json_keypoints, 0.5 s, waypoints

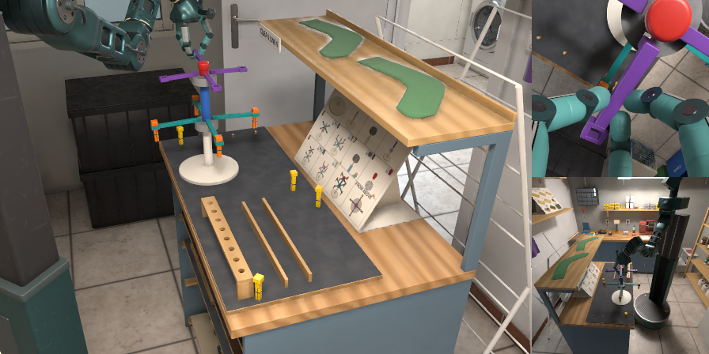R 645 74 356, 6 -7 -100, -74 67 -9, 12, tips 0 -19 152, 10 6 151, -11 6 151. Base. Camera -600 -793 834, 77 39 -51, 46 -89 1
{"arm": {"points": [638.2, 82.8, 475.2, 656.8, 63.7, 357.1, 633.1, 85.3, 354.2], "thumb": [0.0, -18.5, 151.7], "index": [10.3, 5.9, 151.2], "middle": [-11.1, 6.4, 151.4]}, "base": [0.0, 0.0, 0.000]}

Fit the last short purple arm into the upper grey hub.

{"arm": {"points": [641.6, 75.8, 466.7, 651.7, 66.6, 347.1, 636.8, 80.0, 346.5], "thumb": [0.0, -12.6, 149.1], "index": [8.3, 1.9, 150.2], "middle": [-11.1, 2.4, 150.4]}}
